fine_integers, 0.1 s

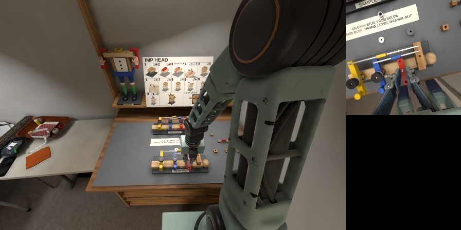R 334 46 962, 5 0 -100, 1 -100 0, 15. Base. Camera 3 133 1587, 73 -2 -68, -2 -100 0
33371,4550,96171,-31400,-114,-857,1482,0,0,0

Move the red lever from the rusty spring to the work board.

33368,4534,96198,-31402,-114,-583,0,-1,0,1
